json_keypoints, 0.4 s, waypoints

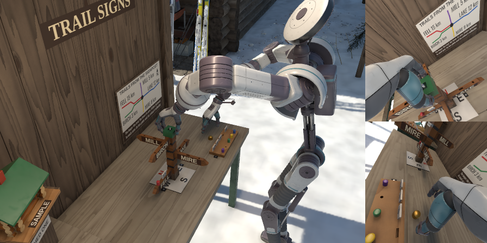R 539 -126 91, 0 0 -100, 50 87 0, 65, tips 22 1 153, 22 120 154, 8 54 93. L 600 301 332, 0 1 -100, -100 2 0, 54, tips 22 -19 153, 30 -94 154, 6 -94 155. Base. Camera -112 1559 1347, 38 -74 -56, -90 -43 -3
{"right": {"points": [539.7, -126.5, 211.0, 518.0, -163.4, 91.0, 560.8, -89.4, 91.0], "thumb": [21.6, 1.0, 153.1], "index": [21.9, 119.7, 154.3], "middle": [8.0, 54.0, 92.7]}, "left": {"points": [600.6, 299.6, 451.8, 563.2, 301.9, 331.9, 637.1, 300.5, 331.6], "thumb": [22.2, -19.3, 153.1], "index": [29.7, -93.5, 154.4], "middle": [6.0, -93.9, 154.6]}, "base": [0.0, 0.0, 0.000]}

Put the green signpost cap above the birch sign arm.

{"right": {"points": [539.2, -126.0, 178.3, 523.8, -152.5, 58.2, 554.7, -99.2, 58.3], "thumb": [21.6, 18.4, 153.1], "index": [22.0, 102.2, 154.6], "middle": [8.5, 54.1, 93.1]}, "left": {"points": [599.9, 300.4, 451.3, 555.7, 302.8, 331.5, 643.3, 301.1, 331.2], "thumb": [21.7, -10.9, 152.8], "index": [29.7, -102.8, 154.4], "middle": [5.9, -102.3, 154.6]}, "base": [0.0, 0.1, 0.000]}
